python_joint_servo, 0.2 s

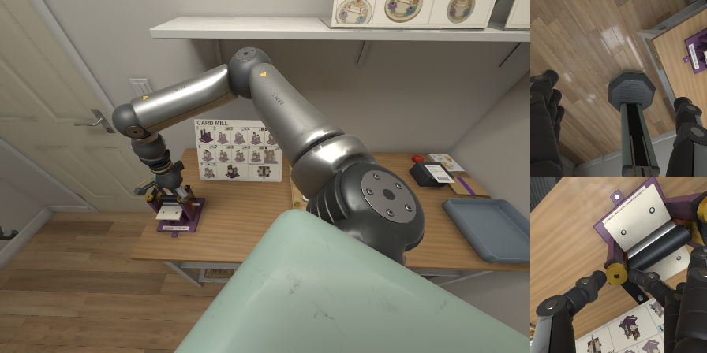R joints 105 31 -114 94 -72 10 150, 572 -182 179, 3 0 -100, 100 3 3, 24, tips 0 -23 145, 23 85 143, 0 18 146, -23 78 145. L joints 133 21 -130 83 -73 42 -126, 594 192 373, 0 0 -100, 0 -100 0, 126, tips 0 76 145, 23 -74 147, 0 -74 147, -23 -74 147. Torso joints 818. Base. Head -54 48. Camera 103 -64 702, 39 -54 -75, -81 -59 0
right.servo_j([1.834, 0.544, -1.983, 1.636, -1.262, 0.175, 2.617])
right.gripper.move(0.024)
right.move_thumb(0.000, -0.023, 0.145)
right.move_index(0.023, 0.085, 0.143)
right.move_middle(0.000, 0.018, 0.146)
right.move_ring(-0.023, 0.078, 0.145)
left.servo_j([2.319, 0.362, -2.270, 1.456, -1.282, 0.725, -2.191])
left.gripper.move(0.126)
left.move_thumb(0.000, 0.076, 0.145)
left.move_index(0.023, -0.074, 0.147)
left.move_middle(0.000, -0.074, 0.147)
left.move_ring(-0.023, -0.074, 0.147)
torso.move(0.818)
base.move(0.000, 0.000, 0.000)
head.move(-0.937, 0.838)

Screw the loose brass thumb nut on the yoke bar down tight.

right.servo_j([1.867, 0.545, -2.040, 1.651, -1.200, 0.204, 2.230])
right.gripper.move(0.032)
right.move_thumb(0.000, -0.027, 0.145)
right.move_index(0.023, 0.088, 0.141)
right.move_middle(0.000, 0.022, 0.146)
right.move_ring(-0.023, 0.082, 0.143)
left.servo_j([2.318, 0.363, -2.269, 1.457, -1.281, 0.723, -2.189])
torso.move(0.819)
